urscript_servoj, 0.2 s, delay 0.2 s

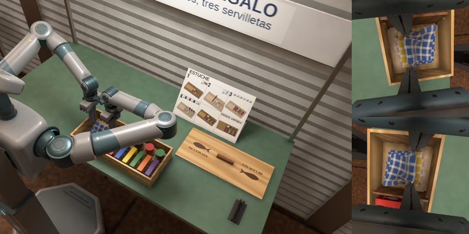R joints 96 45 -101 133 93 -82 -2, 422 -189 77, -9 1 -100, 100 -2 -9, 2. L joints 108 5 -113 115 104 -63 14, 422 -57 78, -9 1 -100, -100 -3 9, 2. Torso joints 694. Base. Camera -308 -882 1390, 59 26 -77, 49 -87 8
servoj([1.6681, 0.7880, -1.7656, 2.3208, 1.6215, -1.4324, -0.0325]) # right
rq_move(252) # right
servoj([1.8913, 0.0836, -1.9714, 1.9999, 1.8215, -1.0948, 0.2357]) # left
rq_move(251) # left
set_torso([0.694])
set_base([0.000, 0.000, 0.0000])

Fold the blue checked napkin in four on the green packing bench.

servoj([1.7402, 0.7940, -1.7416, 2.3382, 1.7449, -1.4536, -0.0326]) # right
rq_move(249) # right
servoj([1.9255, 0.1052, -1.9086, 2.0126, 1.9187, -1.1401, 0.2115]) # left
rq_move(249) # left
set_base([0.000, 0.000, 0.0001])
